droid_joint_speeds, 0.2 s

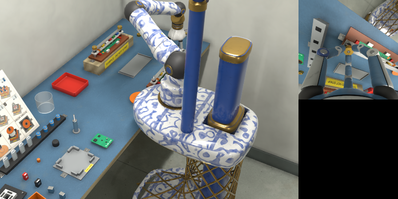R joints 21 71 -70 95 72 69 162, 277 -449 78, 0 0 -100, 3 100 0, 20, tips 0 -17 146, 16 10 147, -16 10 146. Torso joints 579. Base. Camera -479 1219 1275, 37 -67 -64, -87 -48 0

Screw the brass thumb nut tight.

[0.00, 0.01, -0.01, 0.00, 0.01, 0.01, 0.11, 0.97, 0.000, -0.023, 0.012, 0.032, 0.023, 0.016, -0.029, 0.014, 0.015, 0.000, 0.000, 0.000, 0.00]
